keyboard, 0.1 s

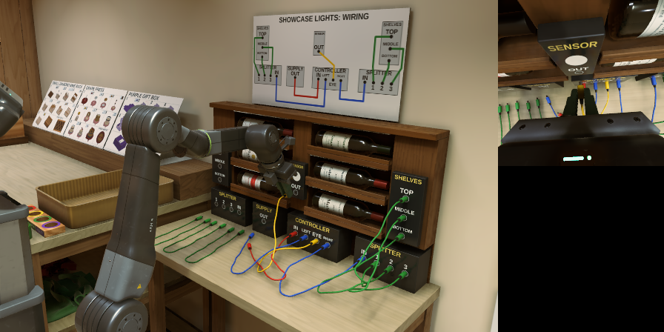R 125 433 1300, 36 85 38, 72 0 -70, 12. Base. Camera 1414, 0 26 97, 100 -1 0

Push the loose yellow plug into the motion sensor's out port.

> d1 w1 x11
